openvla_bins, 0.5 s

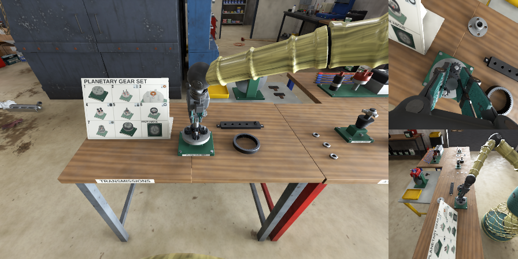R 6 -59 751, -6 49 87, 98 -11 14, 24. Base. Camera 1449, 0 -77 -64

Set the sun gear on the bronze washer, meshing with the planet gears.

128 139 137 128 128 128 1 128 128 128
